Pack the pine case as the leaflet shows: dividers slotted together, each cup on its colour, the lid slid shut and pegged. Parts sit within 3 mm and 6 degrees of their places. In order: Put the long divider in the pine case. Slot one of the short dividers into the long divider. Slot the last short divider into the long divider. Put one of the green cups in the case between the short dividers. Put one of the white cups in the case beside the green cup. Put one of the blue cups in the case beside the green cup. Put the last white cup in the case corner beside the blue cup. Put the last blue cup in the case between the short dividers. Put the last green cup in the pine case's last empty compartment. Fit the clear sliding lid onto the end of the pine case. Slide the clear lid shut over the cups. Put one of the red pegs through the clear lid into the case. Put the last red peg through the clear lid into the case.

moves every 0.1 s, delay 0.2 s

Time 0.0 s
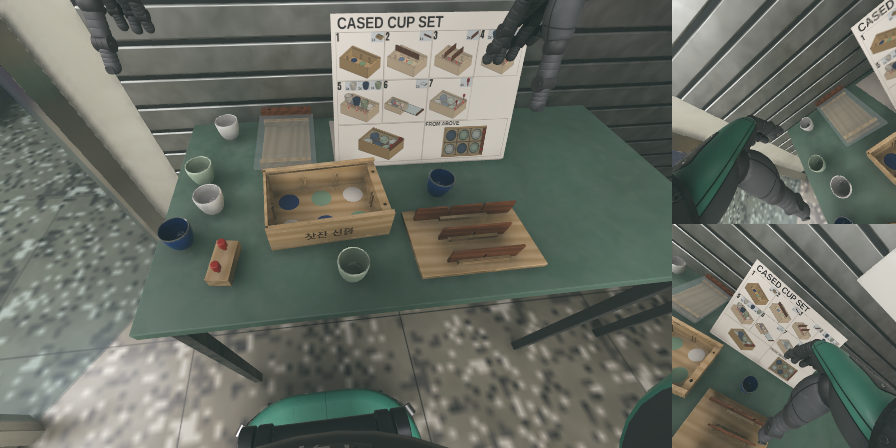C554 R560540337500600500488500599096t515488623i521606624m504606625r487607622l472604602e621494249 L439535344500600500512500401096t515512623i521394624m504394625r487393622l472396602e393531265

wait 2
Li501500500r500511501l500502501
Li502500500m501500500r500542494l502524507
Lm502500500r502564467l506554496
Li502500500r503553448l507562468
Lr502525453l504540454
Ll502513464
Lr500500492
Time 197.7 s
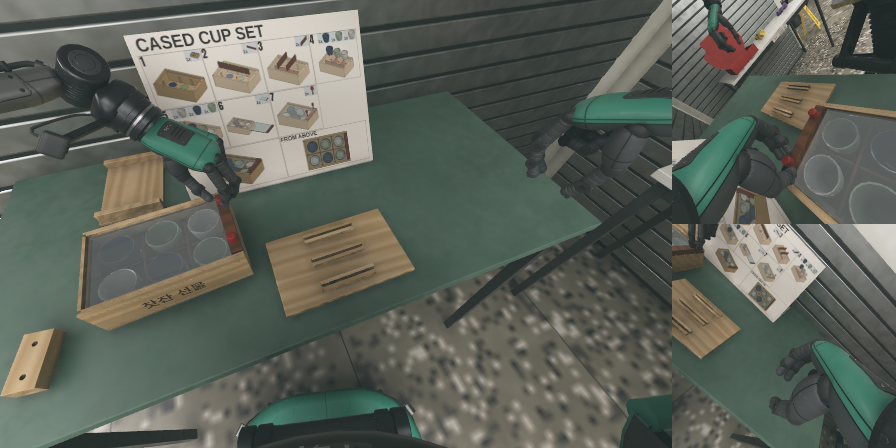C554 R577562314499600500448499585030t515524624i524569625m507569625r490540566l479539560e632530223 L452590328509600499401509514019t515469623i524435625m506436625r491460562l479462556e391527262

L501483500i500499501r500500502
L501478499t500501500
L501483499r499500502
hold
hold
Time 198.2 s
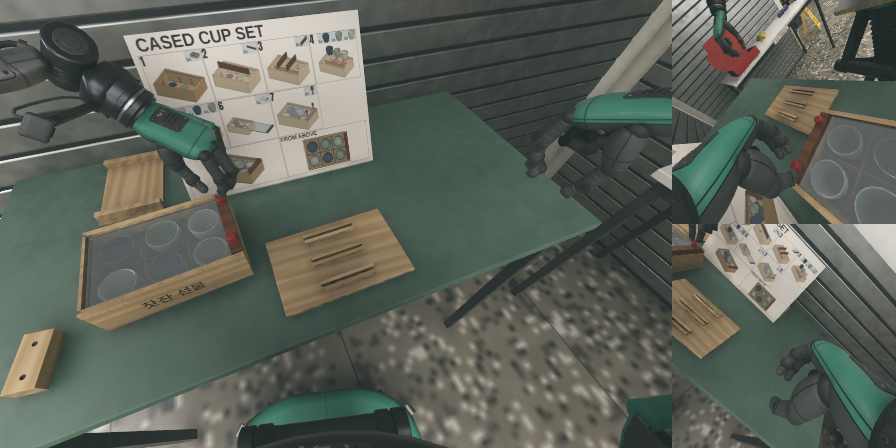C554 R577562314499600500448499585030t515524624i524569625m507569625r490540566l479539560e632530223 L452582328509600499401509515022t515472624i524434626m506435625r490460565l479461559e390525261

Lr500500501
hold
L497496497500497501500t500505500i500495499m500494500
L491489492500491501500t500511500i500489499m500488500e489492483
L485485488500485501500t500516500i500484500m500484500
L481486485500481501500t500518500i500482500m500482500
L480489483499480501500t500515500i500486500m500486500
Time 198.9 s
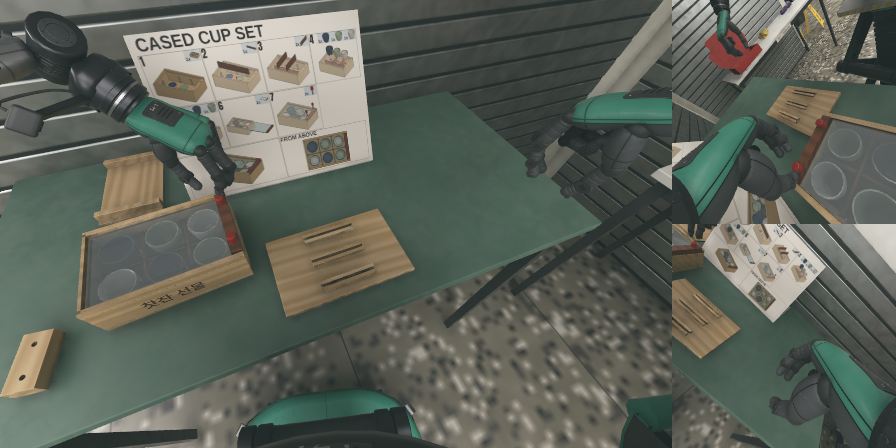C554 R577562314499600500448500585030t515524624i524569625m507569625r490540566l479539560e632530223 L450580326508600499401508507037t515479624i524427625m506427625r490460566l479461559e387523255

L479490483499479501500t500509500
L480490483499480501500m500497500
L480490483499480501500
L480490483499480501500
L479490483499479501500
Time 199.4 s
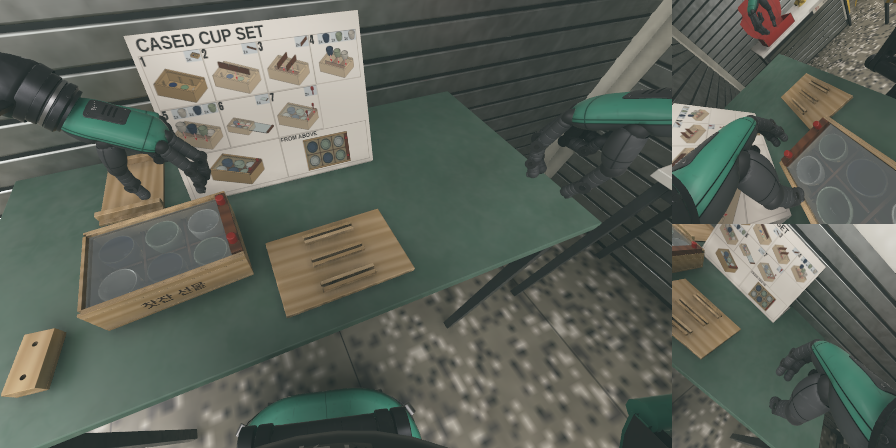C554 R577562314499600500448499585030t515524624i524569625m507569625r490540566l479539560e632530223 L440574318506600501404506472070t515496624i524411625m506411625r490460566l479461559e379524236

L479490484499479501500
L480490484499479501500
L480490484499480502500
L480490483499480502500
L480490483499480502500
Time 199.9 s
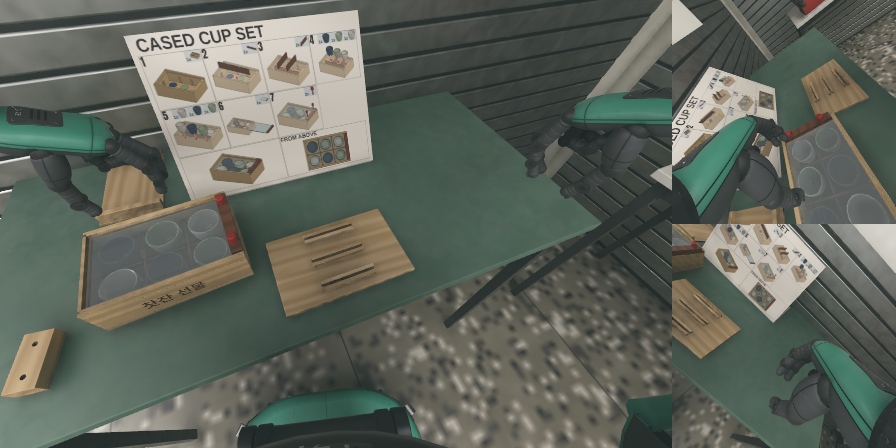C554 R577562314499600500448499585030t515524624i524569625m507569625r490540566l479539560e632530223 L430570309504600501421504439070t515496624i524411625m506411625r490460566l479461559e376529217

L480490483499479501500
L480491484499479501500e505514472
L480491484499480501500e505514474
L481491484499481502500e506513478
L481491485499481502500
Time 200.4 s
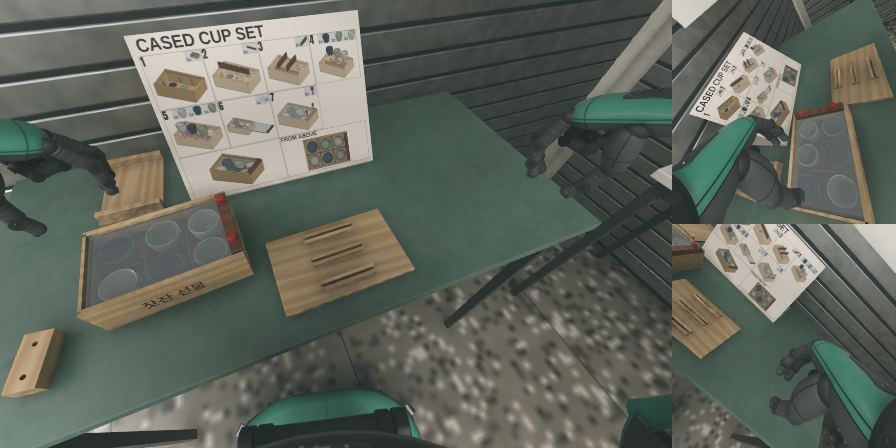C554 R577562314499600500448499585030t515524624i524569625m507569625r490540566l479539560e632530223 L420565301502600501447502415070t515496624i524411625m506411625r490460566l479461559e378535202

L486492489499485501500
L493496494
hold
hold
hold
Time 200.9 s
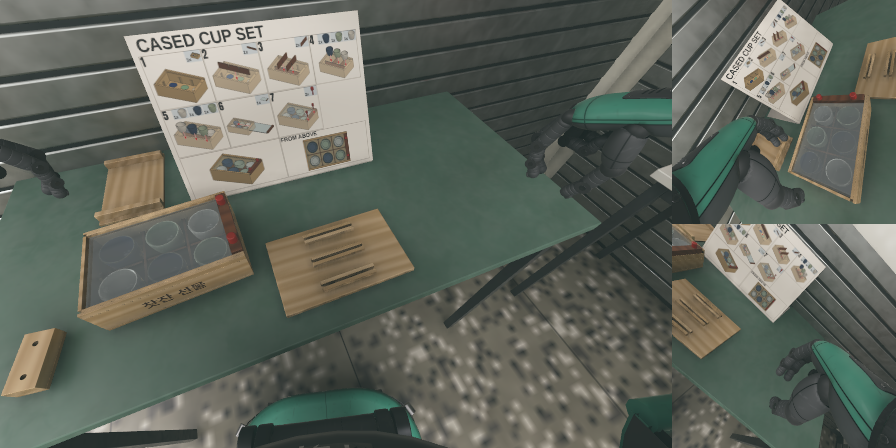C554 R577562314499600500448499585030t515524624i524569625m507569625r490540566l479539560e632530223 L413562295500600500469500405070t515496624i524411625m506411625r490460566l479461559e380538196

hold
hold
hold
hold
hold
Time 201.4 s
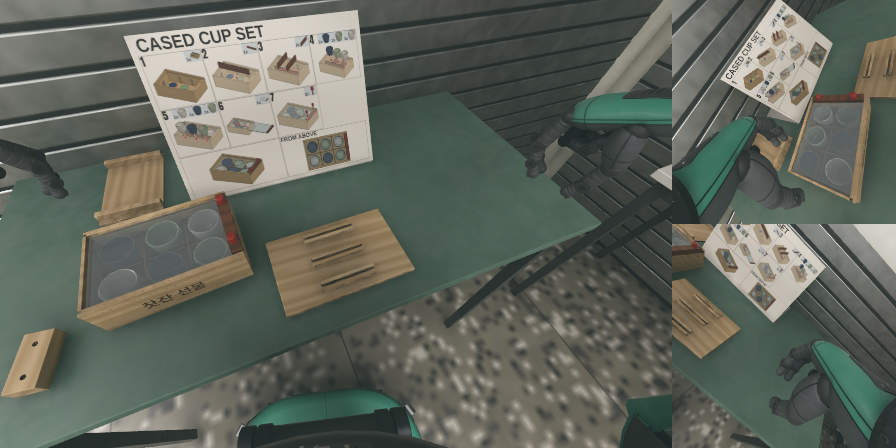C554 R577562314499600500448499585030t515524624i524569625m507569625r490540566l479539560e632530223 L413562295500600500468500405070t515496624i524411625m506411625r490460566l479461559e380538196

hold
hold
hold
hold
hold
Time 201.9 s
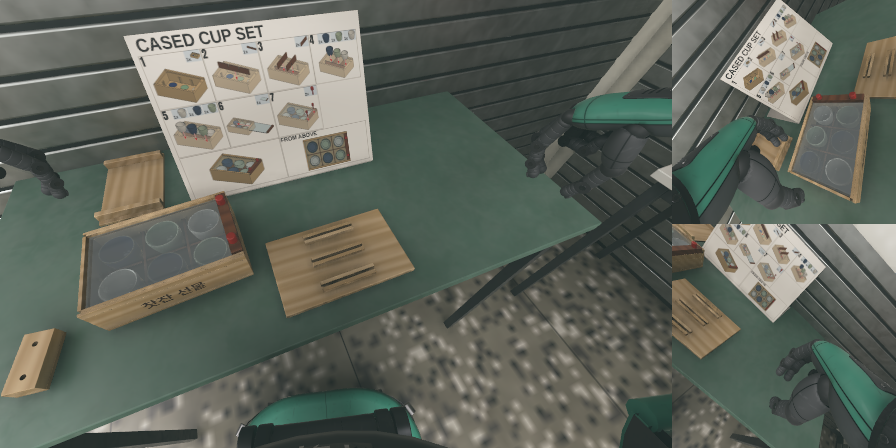C554 R577562314499600500448499585030t515524624i524569625m507569625r490540566l479539560e632530223 L413562295500600500468500405070t515496624i524411625m506411625r490460566l479461559e380538196

done
